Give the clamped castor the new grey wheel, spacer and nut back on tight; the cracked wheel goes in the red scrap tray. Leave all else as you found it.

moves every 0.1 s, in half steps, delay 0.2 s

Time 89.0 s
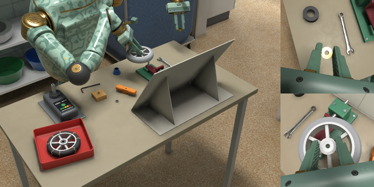C537 R503713614563577502503500400031e441705556 L546712662510582444401500483021e511675759

R527516533502488499500
R512520515500494500500
R503518503e493526509
R500510500e493520505
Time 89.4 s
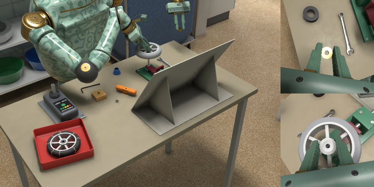C537 R509716622563577509514500401031e444709563 L546712662509582443401499483021e511675759

Re496508499
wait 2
R497500499
R497504497
R497508497
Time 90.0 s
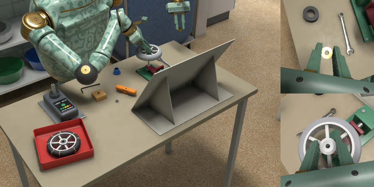C537 R510718622563577509514500401031e443712563 L546712662509582443401499483021e511675759

R499510498
R500510500
R498510501
R498510501
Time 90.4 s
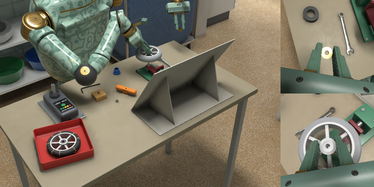C537 R509720622563577509514500401031e442713563 L546712662509582443401500483021e511675759

R498510501
R498510501
R498508501
R498508501
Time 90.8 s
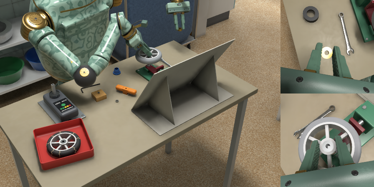C537 R509722622563577509514500401031e441715563 L546712662509582443401500483021e511675759

R498512501
R498498501
hold
R500498500
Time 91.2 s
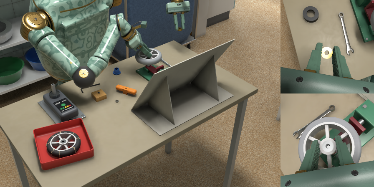C537 R509723622564576509514500401031e441716563 L546712662510582443401500483021e511674759

hold
hold
hold
hold
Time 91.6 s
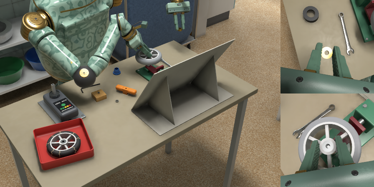C537 R509723622563577509514500401031e441715563 L546712662509582443401500483021e511675759

R500500500
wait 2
R499498503
hold
R496498501
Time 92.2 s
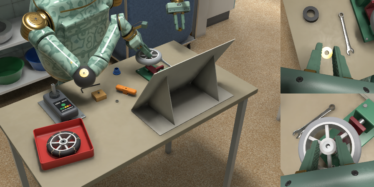C537 R509723622563577509514500401031e441715563 L546712662509582443401500483021e511675759

hold
R497498499
R499498496
hold
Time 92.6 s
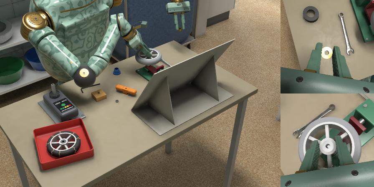C537 R509723622563577509514500401031e441715563 L546712662509582443401499483021e511675759

R502498499
hold
R501498504
hold
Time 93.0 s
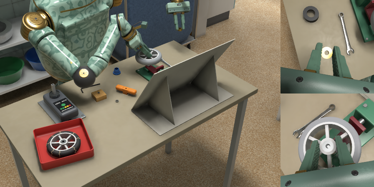C537 R509723622563577509514500401031e441715563 L546712662509582443401500483021e511675759

R498498501
R497500499
R497504499
R498508501
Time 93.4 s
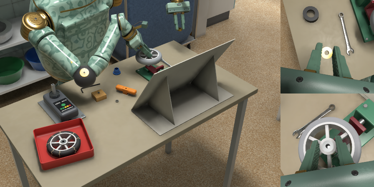C537 R510723622563577509514500401031e441715563 L546712662509582443401499483021e511675759

R498510501
R498510501
R498510501
R498510501
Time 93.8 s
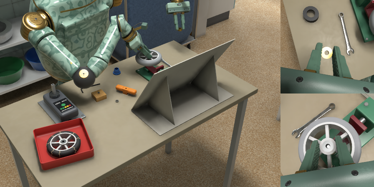C537 R509725622563577509514500401031e440717563 L546712662509582443401499483021e511675759

R500510500
R500510500
R498510501
R498510501
